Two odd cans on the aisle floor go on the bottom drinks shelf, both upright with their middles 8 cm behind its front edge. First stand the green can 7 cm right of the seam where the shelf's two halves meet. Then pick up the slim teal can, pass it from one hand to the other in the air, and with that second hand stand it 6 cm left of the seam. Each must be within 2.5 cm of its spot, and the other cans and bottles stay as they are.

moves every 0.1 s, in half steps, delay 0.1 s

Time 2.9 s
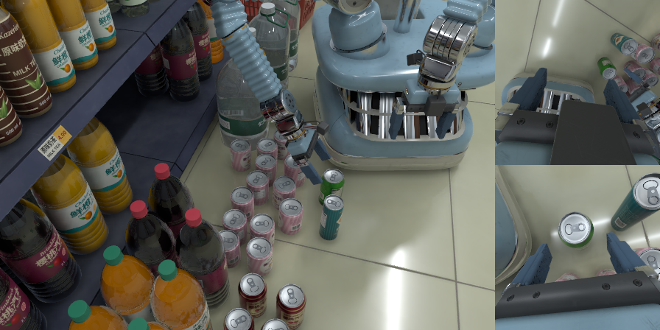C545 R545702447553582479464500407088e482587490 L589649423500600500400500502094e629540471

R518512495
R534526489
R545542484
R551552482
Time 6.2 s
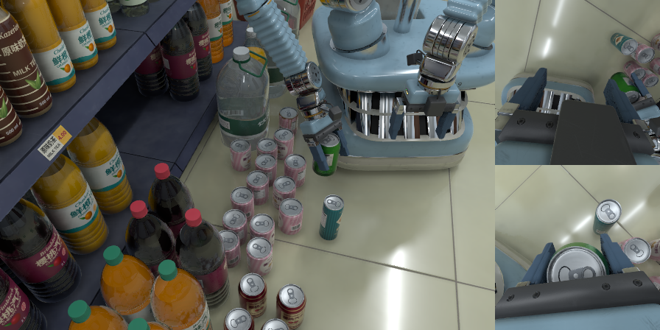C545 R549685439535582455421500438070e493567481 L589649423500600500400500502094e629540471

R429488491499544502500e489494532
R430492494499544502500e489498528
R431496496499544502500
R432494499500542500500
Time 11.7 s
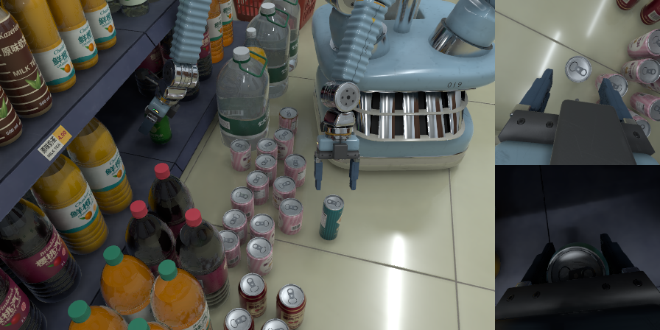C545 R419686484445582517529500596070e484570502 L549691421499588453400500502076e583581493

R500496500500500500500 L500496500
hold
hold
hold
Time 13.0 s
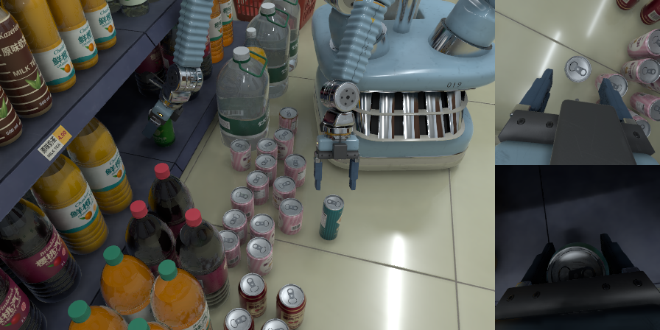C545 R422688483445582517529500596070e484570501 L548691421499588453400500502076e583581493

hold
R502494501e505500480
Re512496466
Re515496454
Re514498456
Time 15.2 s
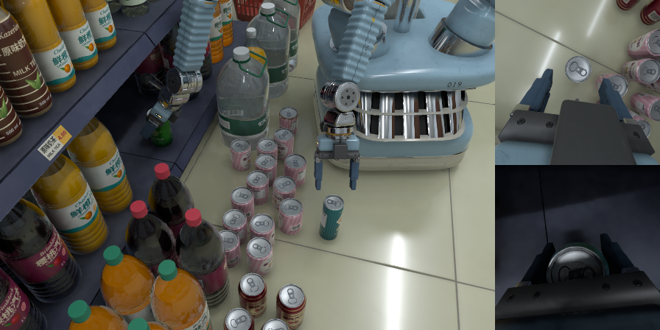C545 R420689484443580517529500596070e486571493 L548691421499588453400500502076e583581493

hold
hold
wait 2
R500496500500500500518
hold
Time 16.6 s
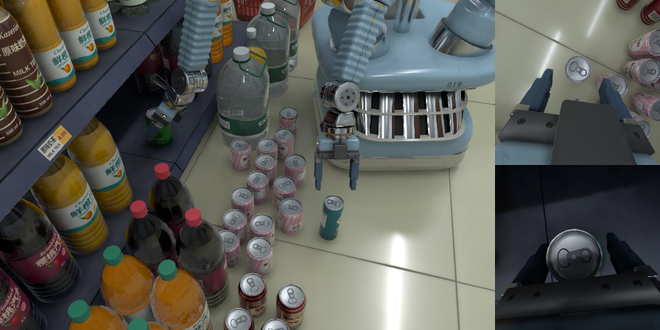C545 R426688483442580517529500596088e488568492 L549691421499588453400500502076e583581493

R584480476
R588478473
R581480478
R561484482
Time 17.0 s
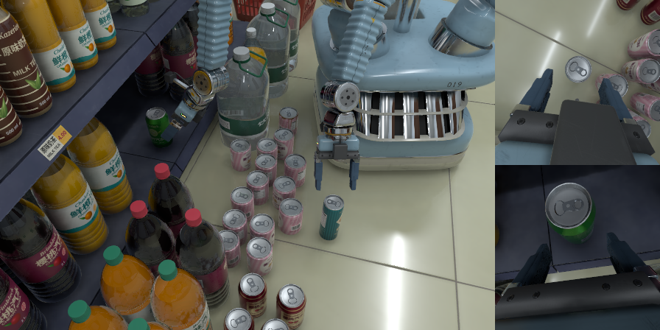C545 R441685478442580517529500596088e492562489 L548691421499588453400500502076e583581493

R541490488
R520494496
hold
hold
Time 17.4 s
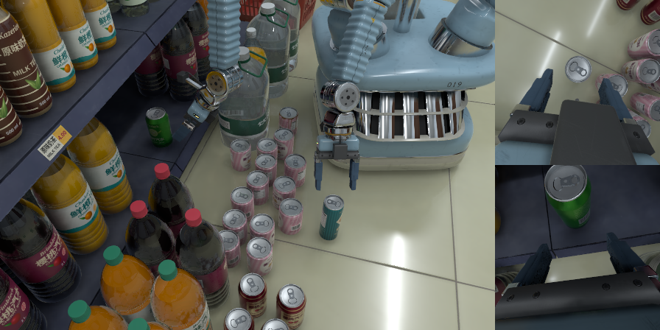C545 R447684476442580517529500596088e493560488 L549691421499588453400500502076e583581493

hold
R509496491501496503494e497504501 L499506493504500500500
R522494482501492503500 L499518484509500500500
R547494462502482505500 L500542471518500500500
R565492447500474509496 L500558467524500500500
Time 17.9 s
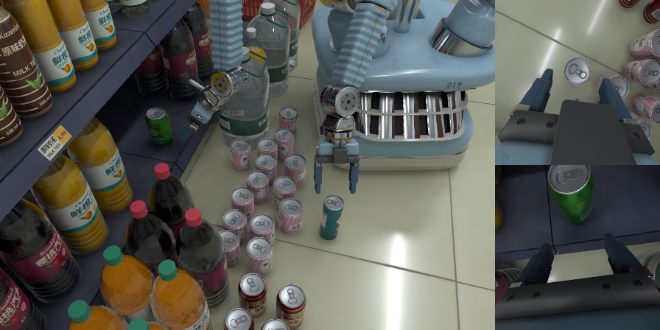C545 R451684473440579515524500597082e494560487 L548694418499591458400500502076e584584486

R583492431501466512500 L501564470520498500500
R590490427500464513500 L500556476
R582490435501466512500 L500540487502500501500
R570492445499470511500 L501528489500502500494
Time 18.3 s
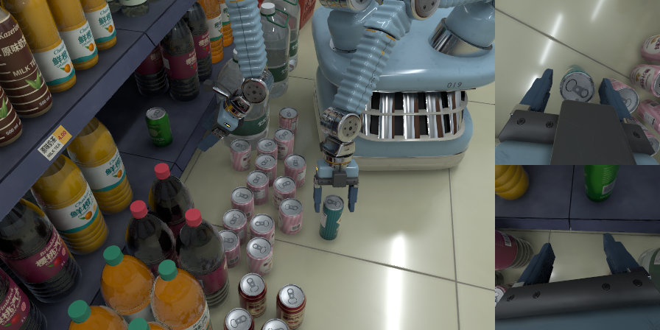C545 R466682460433574501502500600078e497562480 L548706413500594466400500501076e588594475

R552494460501476507500 L501514494
R537496473500484504500e501514483 L502506496500500500494
R518494484 L501500498
R507496494499496502500 L500498500499500502494
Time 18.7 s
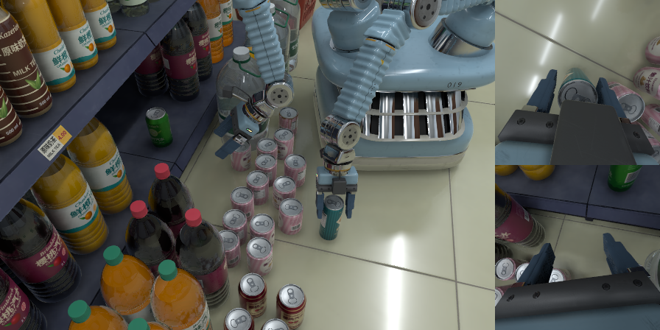C545 R474682454430571494490500600078e499563476 L548708412500594466400500502064e588597475

hold
L500496500500500500494
hold
L500496500500500500494
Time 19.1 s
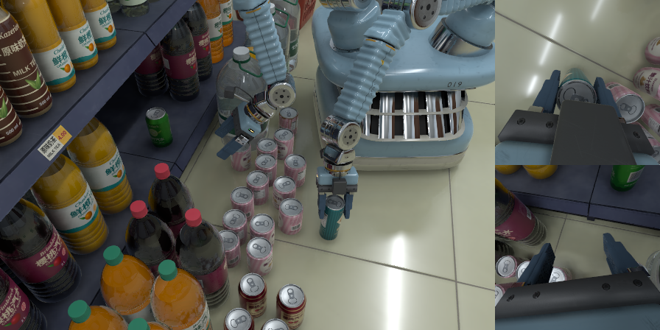C545 R474682454430571493489500599078e498564476 L548708412500594466400500502054e588597474

hold
R506496496500498500500 L500488500
R519496489499494502500 L499476502
R535494477498486504500 L499450502499500502500
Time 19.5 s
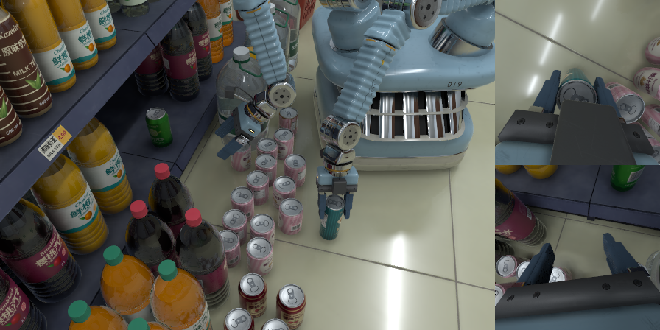C545 R475682453430571492488500599078e499564475 L548707412499594466400500502054e588596474

R550492464498478508500 L499420502499498502500
R564490453498470510500 L501392498499494502500
R577492445497466512500 L504378497500488500500
R583492442495462511500 L511376490500482500500
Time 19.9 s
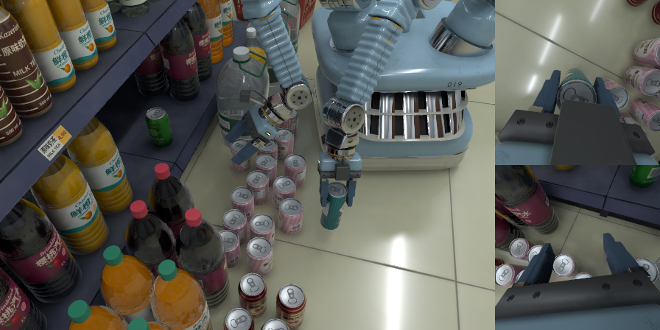C545 R486681445429567478471500596078e502567468 L548690412500594466400499499054e589582477

R587492442494460513500 L525380474500480500500
R587490442494460513500e529534452 L546400453500478500500
R587490442492460512500 L566430434498478499500
R588490444492460512500 L581460421498476499500
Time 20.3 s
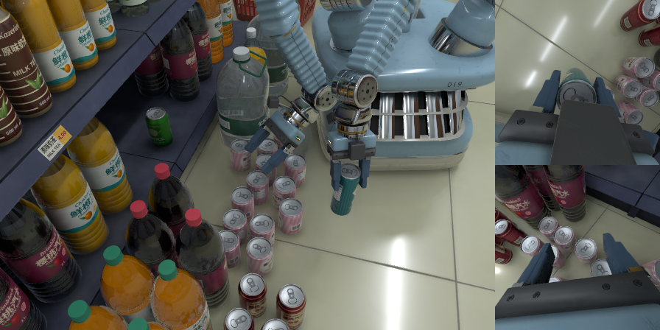C545 R500680435431561461450500587078e507571461 L554673407504594466401499487054e593572477

R590490445490458511500 L590480412500478500500
R591490448491460509500 L587492413500480500500
R592490446491460509500 L583494417500482500500
R595490448489460508500e545530461 L567494432498486499500
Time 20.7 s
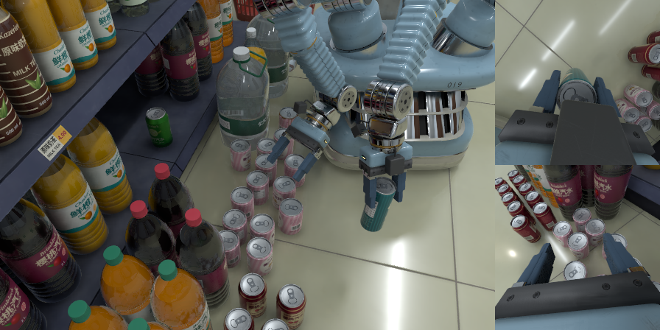C545 R517679425440554441429500571078e514576453 L570670391509594467404500473054e600570468

R595490448489460508500e543530465 L546494453500490500500
R596490450488460507500 L525496474
R599490449488460507500 L514496489
R603490451489460506500
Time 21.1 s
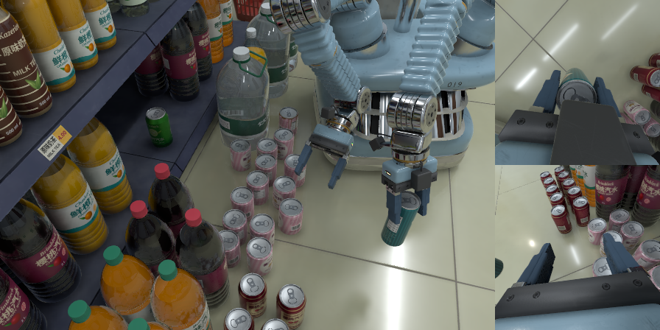C545 R535678415455546423414500550078e523581446 L578670382511594468405500468054e605573461

R607490451487460505500
R611490453487460505500
R616490451487460505500
R615488452488460503500e552512483
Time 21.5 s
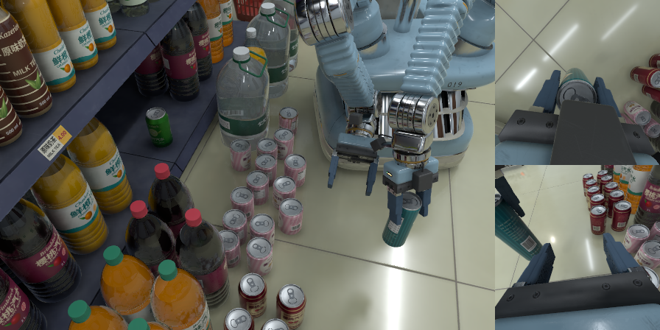C545 R555677406475539411404500527078e534584440 L579670382511594467405500468054e605573461

R611490457488464501500
R593490466491470500500
R567492479494480499500
R539494487496488500500
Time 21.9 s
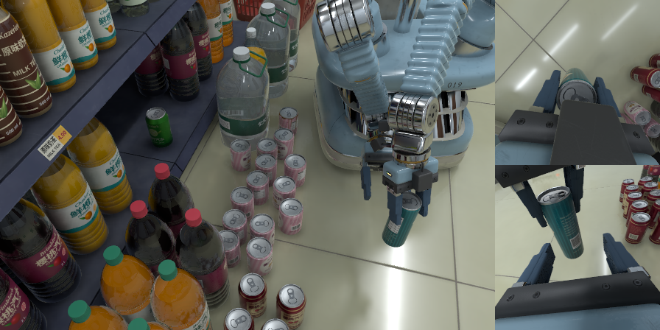C545 R575675398495532405400500505078e543586437 L579670382511594467405500468054e605573461

hold
hold
hold
hold
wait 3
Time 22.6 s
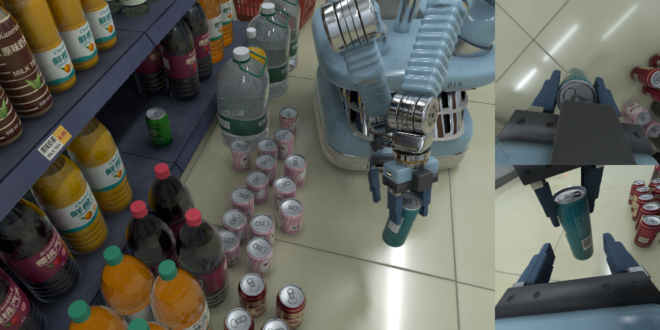C545 R578675397498531405400500502078e546586436 L579670382511594467405500468054e605573461

hold
R499500488
R499504475
R498512453
R498518437
R498518435
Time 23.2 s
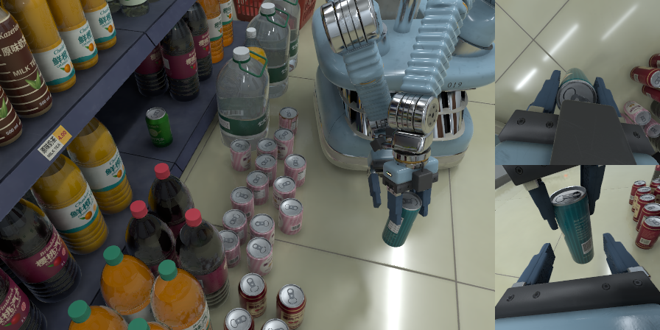C545 R578676393498531405400500502078e546586436 L579670382511594467405500468054e605573461

R498514444
R499508460
R499506473500500500494
R501502485
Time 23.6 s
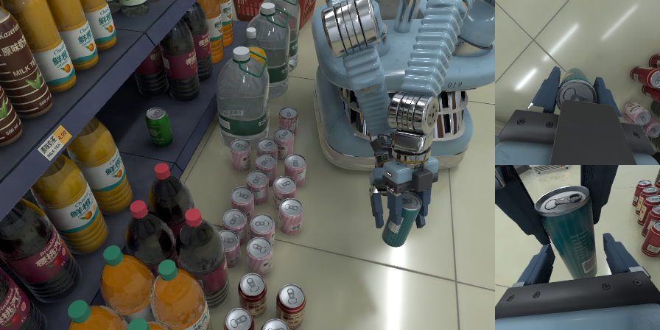C545 R577680381498531405400500502078e546589436 L579670382511594467405500468054e605573461

R502500492500500500494
hold
R501498498500500500494
R500496500
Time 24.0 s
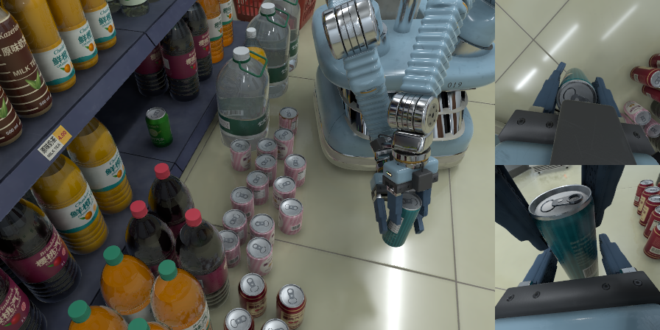C545 R577681380498531405400500502060e546589436 L579670382511594467405500468054e605573461

R500496500500500500494
hold
R502496501500498500494
hold
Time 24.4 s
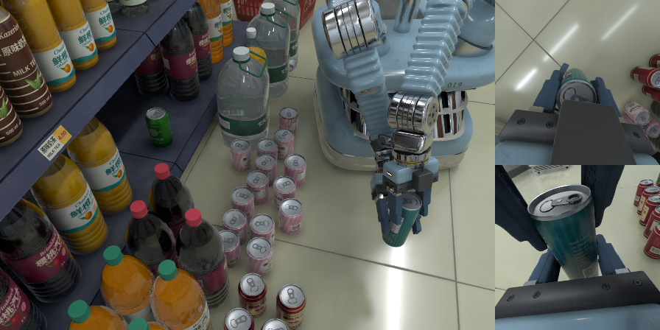C545 R577681380498531405400500502056e546589436 L579670382511594468405500468054e605573461

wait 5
R502496501
hold
hold
L500496500500500500511
hold
R502496501499500502500
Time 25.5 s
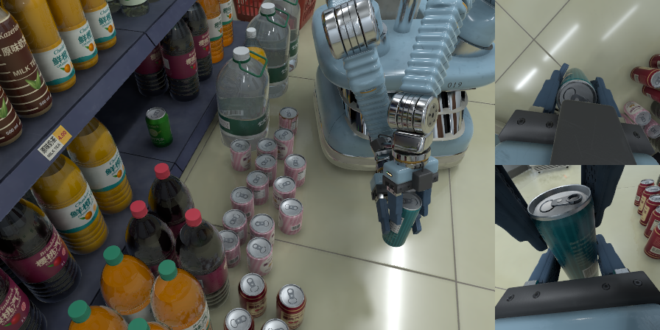C545 R577681380499531405400501502055e546589436 L579670382511594468405500467058e605573461

R500494500
L502490501
L500478500
L500454500
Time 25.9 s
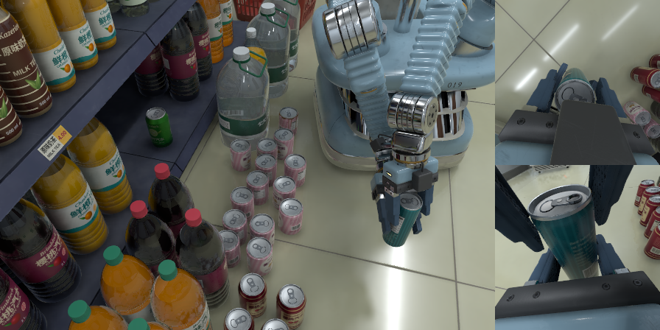C545 R578681380498531405400500502055e547589436 L579670382511594468405500467065e605573461

L500430500
L502422501
L500434500
L502458501
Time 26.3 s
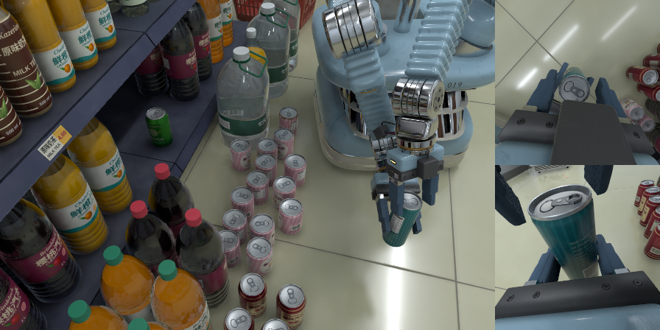C545 R577681380498531405400500502055e547589436 L579658382511594468405500467065e607565463

hold
hold
hold
R488496507500504500500 L506494510
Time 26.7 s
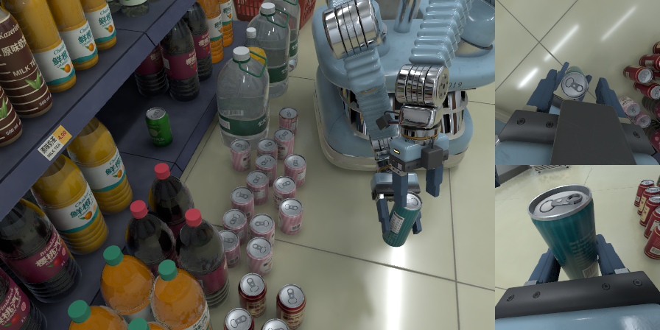C545 R577681380498531405400500502055e547589436 L579655382511594468405500467065e608564464

R471496515500508500500 L512490521
R442496530500514500500 L523482540
R416496542500522500500 L534480556
R395496554500528500500e446502512 L542476566
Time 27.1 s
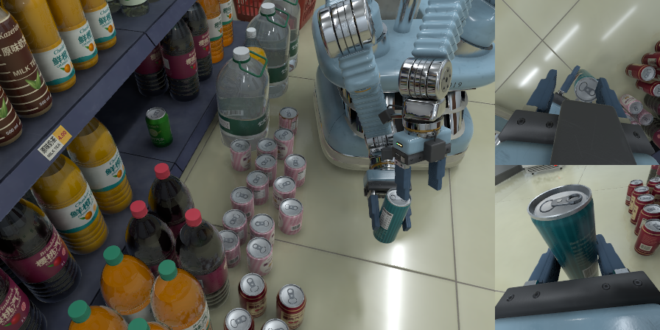C545 R568681384491531405400500510055e542589437 L582653388511594467405500467065e609557468

R383496560500534500500 L545474570500500500530
R378496562500536500500 L545474570
R380496563499538502500 L541476563
R377496564499540502500 L533482551
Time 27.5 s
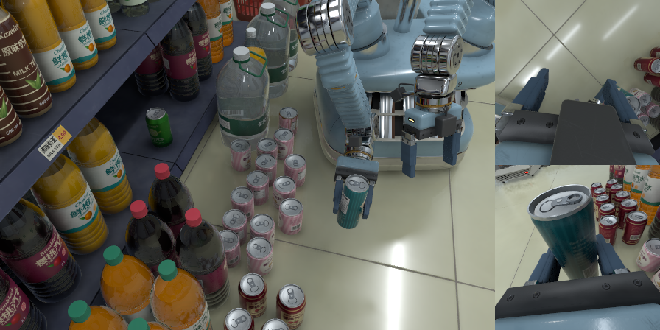C545 R549681394473532409404501528055e534589439 L589649399511594467405500468094e612548476

R377496564499540502500 L523486535
R377496564500542500500 L511492519
R378496566500542500500e440504529 L505494509
R380496567500542500500e438502533
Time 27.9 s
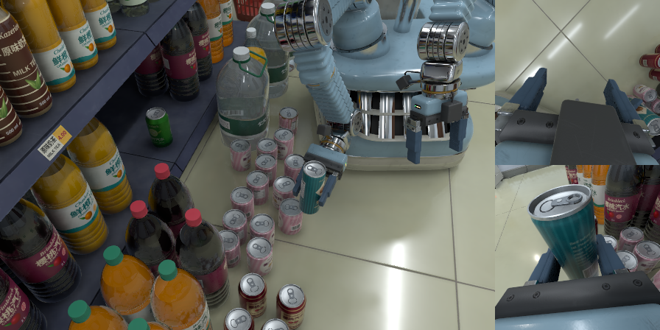C545 R526681406450532419415500552055e524590442 L593647405511594467405500467094e614542481

R377494568499544502500e439502535
R380496567499542502500
R380494567499544502500
R381496570500542500500
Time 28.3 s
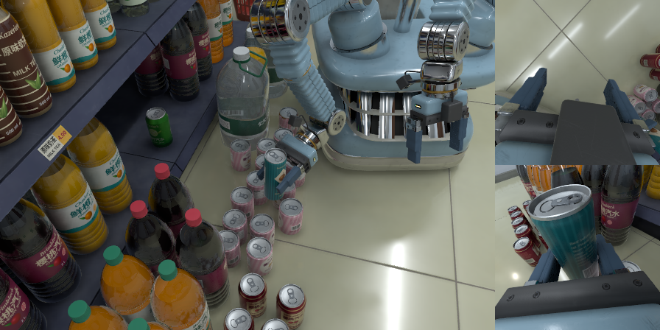C545 R500681420428531438435500576055e511589451 L593647405511594468405500467094e614542481

R384494569500542500500
R382496568500542500500
R384494567500540500500e457488544
R385496570500540500500e456488548
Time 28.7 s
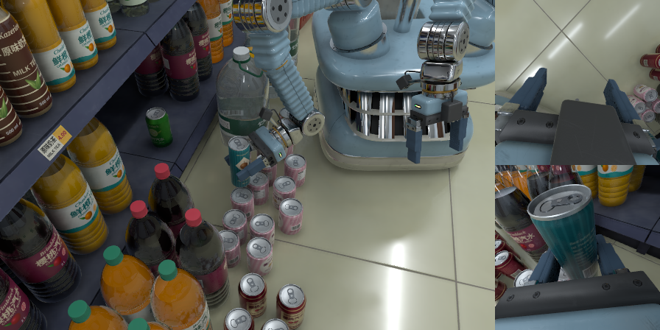C545 R478681433414531460457500591055e502587458 L593647405511594468405500467094e614542481

R385494570500538500500e461488546
R383494565500538500500e463490547
R382494559500536500500
R382496553500532500500
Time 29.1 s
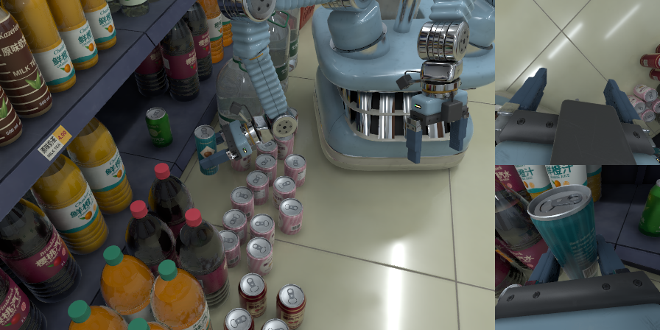C545 R459681444407531479478500598055e496585465 L593647405511594468405500467094e614542481

R381494546500528500500
R376494533500520500500
R379496518500510500500
R380496506
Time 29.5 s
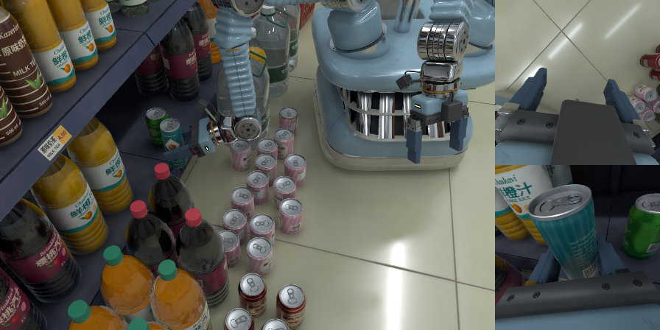C545 R433681452405531496495500600055e491585473 L593647405511594468405500467094e614542481

R384498498e479520526
R405506495e480534519
R429516495
R461524495
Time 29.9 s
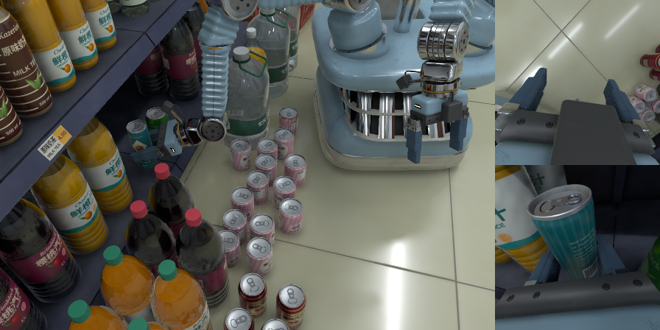C545 R414683452405531496496500600055e487589477 L593647405511594468405500467094e614542481

R480526495
R495516497
R501504498
hold
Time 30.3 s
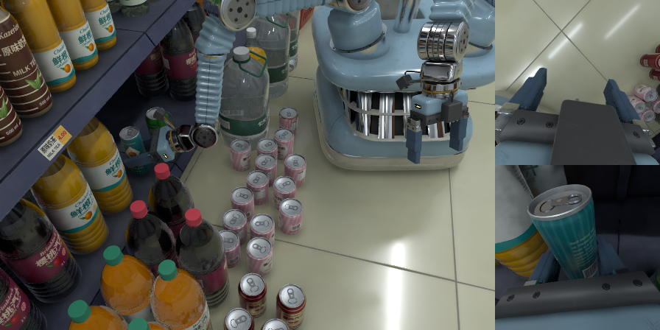C545 R411687452405531496495500600055e486594477 L593647405511594468405500467094e614542481

hold
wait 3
R501494498
hold
hold
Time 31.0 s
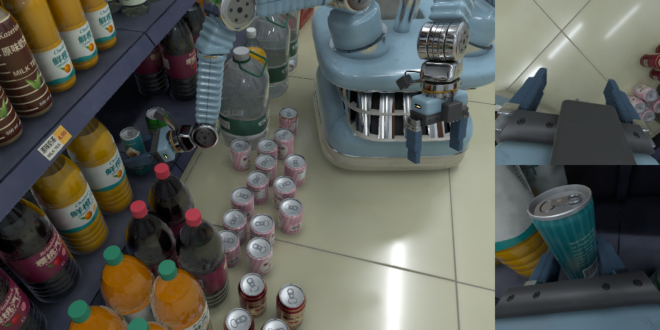C545 R411687452405531495495500600055e487594477 L593647405511594468405500467094e614542481

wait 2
R502500501
R502504501
R502508501
R499508502
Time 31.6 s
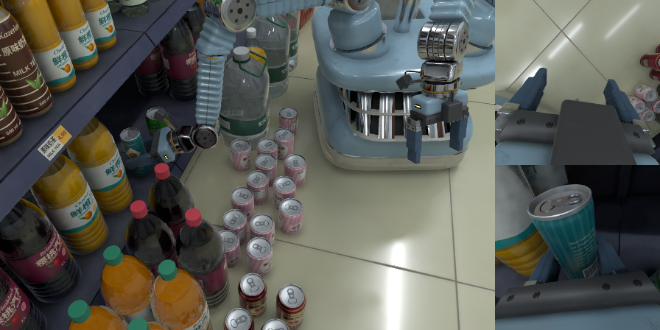C545 R411688451405531495495500600055e487595477 L593647405511594468405500467094e614542481

R500508500
R500510500
R502496501
hold
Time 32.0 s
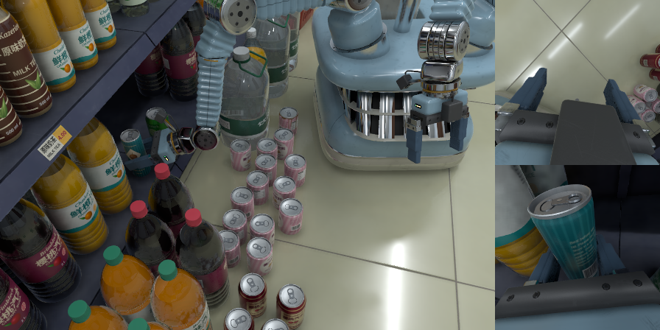C545 R411689451405530495495500600055e486596476 L593647405511594468405500467094e614542481

hold
hold
hold
hold
R500496500500500500521
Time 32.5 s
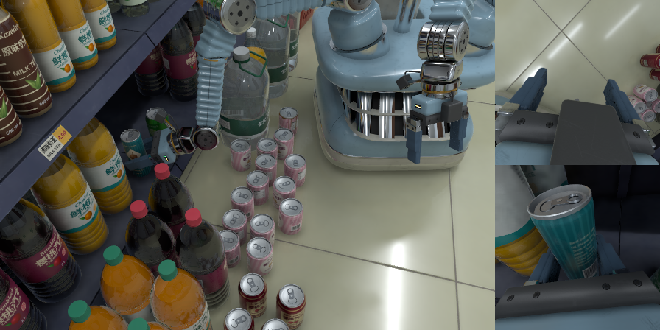C545 R411689451405531495495500600055e487596476 L593647405511594468405500467094e614542481

hold
hold
hold
R506494501
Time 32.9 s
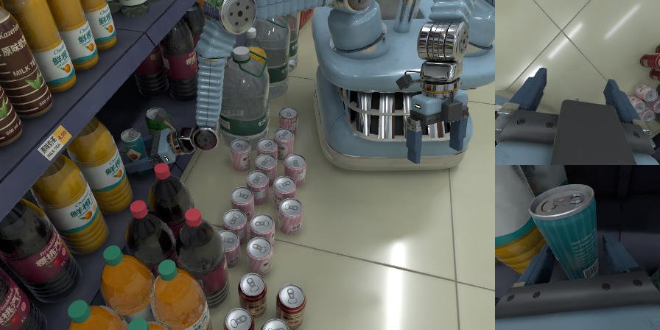C545 R411689451405531495495500600076e487596476 L593647405511594468405500467094e614542481

R517492501
R535490501
R554488503
R575484504
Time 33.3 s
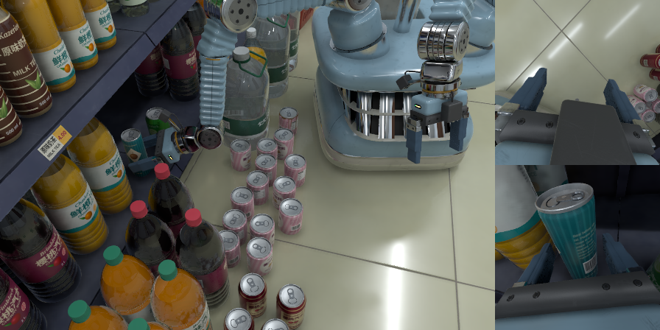C545 R417688452405531495495500600076e487593475 L593647405511594468405500467094e614542481

R595480505
R608478505500500500518
R608480506e514482484
R592482506e514486484
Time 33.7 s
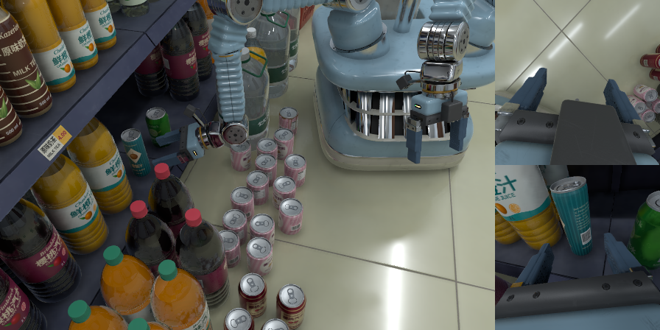C545 R433685452405532495495500600088e490589473 L593647405511594468405500467094e614542481

R565486504e510494487
R541490502
hold
hold
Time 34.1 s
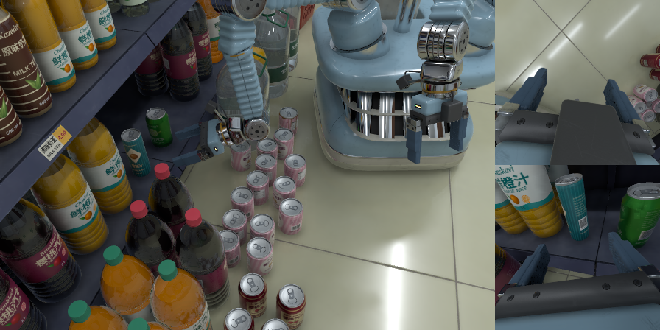C545 R445683453405531495495500600094e492586470 L593647405511594468405500467094e614542481

hold
hold
hold
hold
